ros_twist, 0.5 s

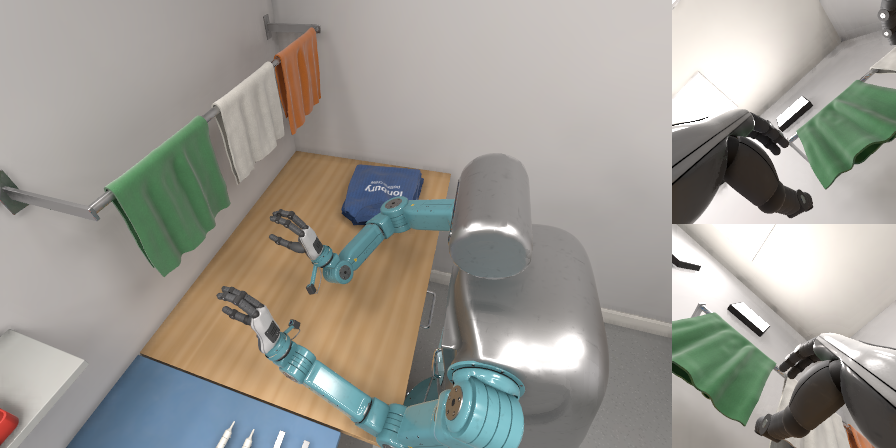R 623 -65 1096, 96 4 27, -27 -1 96, 65, tips 15 7 124, 21 87 125, 4 87 125. L 629 165 1084, 96 -5 26, 26 -1 -96, 65, tips 15 -7 124, 21 -87 126, 4 -86 125. Base. Camera 220 483 1730, 28 -66 -69, -94 -33 -6

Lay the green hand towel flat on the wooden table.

right_twist: {linear: {x: 0.000, y: 0.000, z: 0.000}, angular: {x: 0.00, y: 0.00, z: 0.00}}
right_gripper: {position: 0.065}
right_thumb: {thumb_x: 0.000, thumb_y: 0.000, thumb_z: 0.000}
right_index: {index_x: 0.000, index_y: 0.000, index_z: 0.000}
right_middle: {middle_x: 0.000, middle_y: 0.000, middle_z: 0.000}
left_twist: {linear: {x: 0.002, y: 0.000, z: -0.001}, angular: {x: 0.00, y: 0.02, z: 0.00}}
left_gripper: {position: 0.065}
left_thumb: {thumb_x: 0.000, thumb_y: 0.000, thumb_z: 0.000}
left_index: {index_x: 0.000, index_y: 0.000, index_z: 0.000}
left_middle: {middle_x: 0.000, middle_y: 0.000, middle_z: 0.000}
cmd_vel: {linear: {x: 0.000, y: 0.000}, angular: {z: 0.000}}
